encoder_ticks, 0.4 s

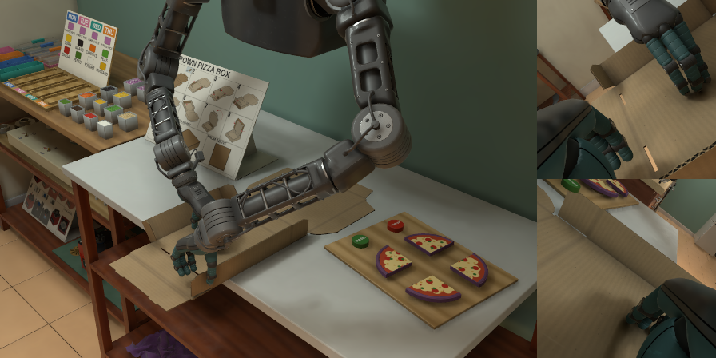R joints 10 29 -63 98 48 -45 -42, 273 10 875, 1 2 -100, 2 100 2, 96, tips 15 -9 123, 21 103 125, 4 107 125, -13 105 121. L joints 38 44 -78 85 93 -42 -70, 412 146 898, -1 0 -100, 2 100 0, 47, tips 17 -17 124, 21 -79 125, 4 -79 125, -12 -79 122. Torso joints 592. Base. Camera 1133 1084 1793, -62 -62 -49, -71 71 0
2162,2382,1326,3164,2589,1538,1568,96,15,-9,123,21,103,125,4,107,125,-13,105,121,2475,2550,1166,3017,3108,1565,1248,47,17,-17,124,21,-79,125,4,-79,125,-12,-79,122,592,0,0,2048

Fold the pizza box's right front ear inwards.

2162,2379,1323,3157,2582,1532,1570,85,14,-6,124,21,103,125,5,101,126,-13,105,121,2504,2494,1140,2984,3090,1571,1285,48,15,-16,124,21,-79,125,4,-79,125,-12,-79,122,592,0,0,2048
